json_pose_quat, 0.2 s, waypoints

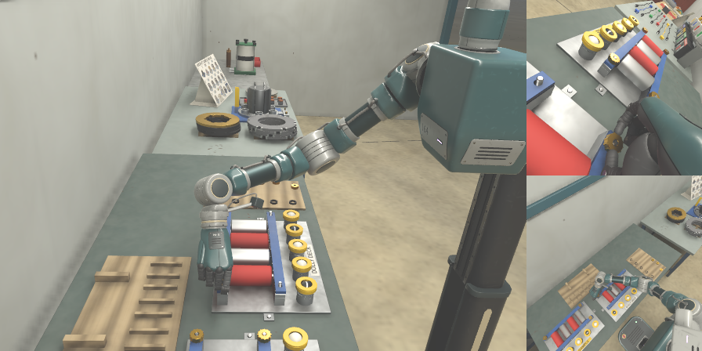R 530 46 49, 0 -4 -100, -14 99 -4, 11, tips 16 28 106, 18 64 107, 6 44 72, -10 40 64, -21 39 58. Base. Camera 495 815 693, -5 -91 -42, -100 3 5
{"arm": {"position": [0.530, 0.046, 0.049], "rotation": [0.001, 0.068, -0.997, 0.022], "gripper": 0.011, "thumb": [0.016, 0.028, 0.106], "index": [0.018, 0.064, 0.107], "middle": [0.006, 0.044, 0.072], "ring": [-0.010, 0.040, 0.064], "little": [-0.021, 0.039, 0.058]}, "base": [0.000, 0.000, 0.000]}

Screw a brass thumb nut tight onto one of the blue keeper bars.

{"arm": {"position": [0.530, 0.046, 0.050], "rotation": [0.001, 0.004, -1.000, 0.023], "gripper": 0.000, "thumb": [0.021, 0.058, 0.088], "index": [0.024, 0.037, 0.088], "middle": [0.006, 0.044, 0.069], "ring": [-0.010, 0.040, 0.061], "little": [-0.020, 0.039, 0.055]}}
